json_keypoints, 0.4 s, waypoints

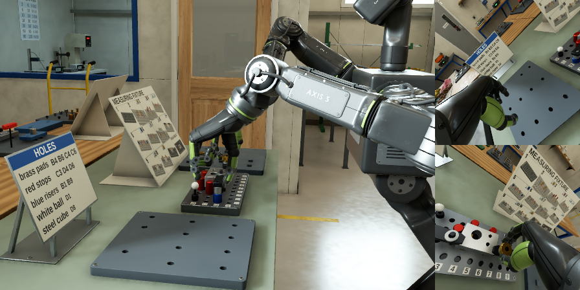R 450 -53 83, 1 0 -100, 97 -24 0, 23, tips 15 28 124, 24 65 125, 6 67 125, -10 43 56, -22 41 51. L 423 386 156, 0 0 -100, -99 17 0, 28, tips 15 -17 124, 15 -77 125, 6 -43 75, -10 -40 66, -22 -39 60. Base. Camera 296 1172 399, 14 -96 -22, -99 -15 2
{"right": {"points": [449.3, -53.7, 203.5, 429.1, -48.0, 83.4, 470.9, -58.2, 83.6], "thumb": [15.1, 28.0, 123.9], "index": [23.6, 65.2, 125.2], "middle": [6.0, 66.7, 124.9], "ring": [-10.2, 42.9, 56.1], "little": [-21.9, 41.5, 50.9]}, "left": {"points": [422.6, 385.9, 275.9, 398.9, 390.3, 155.9, 446.4, 382.1, 155.9], "thumb": [15.1, -17.0, 124.4], "index": [15.4, -76.9, 125.2], "middle": [6.2, -43.4, 74.5], "ring": [-9.6, -40.3, 65.7], "little": [-21.6, -39.3, 59.5]}, "base": [0.0, 0.0, 0.000]}

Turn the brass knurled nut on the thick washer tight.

{"right": {"points": [449.4, -54.9, 203.3, 444.8, -41.3, 83.3, 455.7, -67.1, 83.3], "thumb": [18.5, 60.8, 110.0], "index": [21.1, 48.0, 119.2], "middle": [5.4, 49.7, 117.7], "ring": [-10.5, 42.3, 56.0], "little": [-21.2, 40.6, 51.3]}, "left": {"points": [423.1, 385.1, 275.8, 399.4, 389.5, 155.9, 446.8, 381.3, 155.8], "thumb": [15.1, -16.6, 124.3], "index": [15.5, -77.8, 124.8], "middle": [6.2, -43.4, 74.6], "ring": [-9.7, -40.2, 65.7], "little": [-21.4, -39.4, 59.5]}}
